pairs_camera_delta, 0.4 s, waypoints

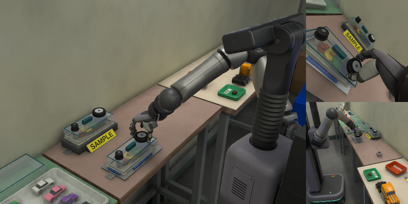R -38 119 1123, -3 87 49, -81 -31 50, 42, tips 12 12 104, 20 66 105, 4 66 104, -9 36 47. Base. Camera 712, 1 -87 -49

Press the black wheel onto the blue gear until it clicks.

position x=+2 y=+3 z=+1 rotation rx=-0.2 ry=+0.8 rz=-0.8 grip=-14 thumb thumb_x=+1 thumb_y=+10 thumb_z=-1 index index_x=-1 index_y=-5 index_z=+0 middle middle_x=+0 middle_y=-5 middle_z=+0 ring ring_x=+0 ring_y=+0 ring_z=+1 | base forward=+0 left=+0 turn_left=+0.0
